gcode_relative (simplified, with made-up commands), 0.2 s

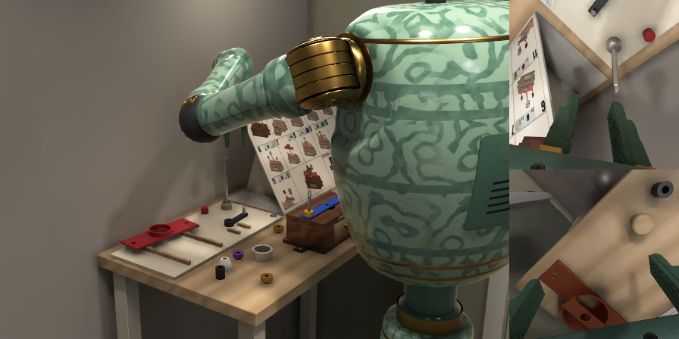R 446 -332 111, 1 -1 -100, 14 99 0, 106. L 591 92 190, 25 -18 -95, 56 83 0, 30. Base. Camera -888 939 697, 81 -49 -32, -52 -85 0

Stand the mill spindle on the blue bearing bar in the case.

T2 G91 G1 X14.4 Y14.9 Z-9.1 A-1.0 B-1.0 C-2.2 S29.8
